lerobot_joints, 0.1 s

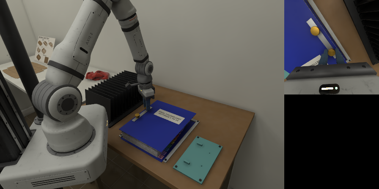R joints -43 37 125 1 19 29, 367 288 77, -1 0 -100, -23 97 0, 23. Torso joints 583. Base. Camera 275 -510 609, 8 87 -49, 99 -14 -8
{"j1.pos": -43.0, "j2.pos": 37.3, "j3.pos": 124.6, "j4.pos": 0.9, "j5.pos": 18.7, "j6.pos": 28.7, "grip.pos": 21, "t1.pos": 583.4, "forward.pos": 0.0, "left.pos": 0.0, "turn_left.pos": 0.0}

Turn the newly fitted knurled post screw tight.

{"j1.pos": -43.2, "j2.pos": 37.4, "j3.pos": 124.2, "j4.pos": -0.2, "j5.pos": 19.1, "j6.pos": 58.9, "grip.pos": 0, "t1.pos": 583.5, "forward.pos": -0.1, "left.pos": 0.0, "turn_left.pos": 0.0}
